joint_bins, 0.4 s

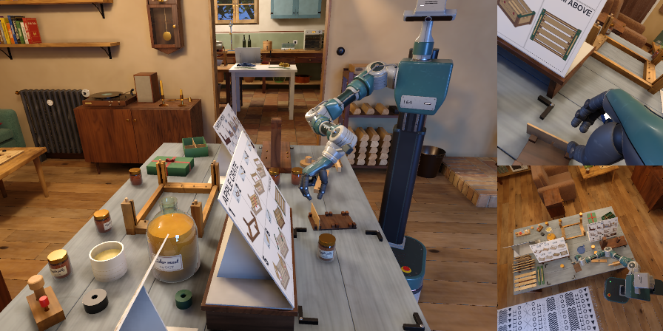R joints 53 35 -55 81 21 -85 99, 681 -234 97, 22 14 -97, 52 -85 0, 20, tips 15 30 124, 24 64 125, 6 64 125, -10 40 66, -21 39 59. Torso joints 686. Base. Camera 1678 58 656, -80 -44 -40, -48 88 -1

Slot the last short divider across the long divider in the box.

121 125 126 120 122 139 131 52 128 128 128 128 128 128 128 128 128 128 128 128 128 128 128 128 128 128 128
